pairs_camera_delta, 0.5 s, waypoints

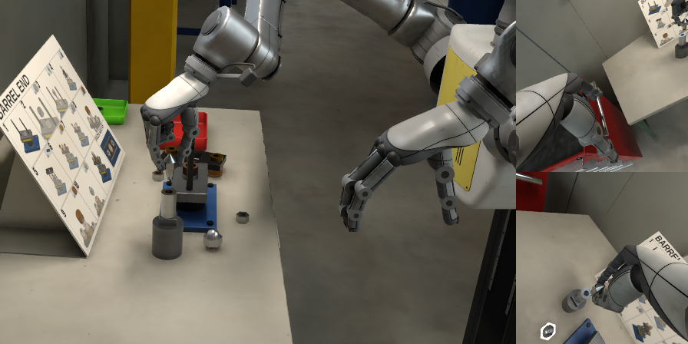R -150 -19 1306, -7 89 45, -86 17 -48, 8, tips 16 33 134, 19 66 136, 7 49 68, -11 47 60. L 167 47 911, -8 89 44, 99 1 15, 104, tips 9 10 133, 25 -112 135, 7 -113 135, -11 -113 131. Base. Camera 750, 8 -89 -44

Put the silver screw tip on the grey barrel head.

R: position x=-2 y=+16 z=+1 rotation rx=-0.4 ry=+1.4 rz=+1.5 grip=-8 thumb thumb_x=+6 thumb_y=+20 thumb_z=-7 index index_x=+2 index_y=-21 index_z=-8 middle middle_x=+0 middle_y=+0 middle_z=+0 ring ring_x=+0 ring_y=+0 ring_z=+0 | L: position x=+0 y=-1 z=+1 rotation rx=+0.1 ry=+0.0 rz=+0.0 | base forward=+0 left=+0 turn_left=+0.0
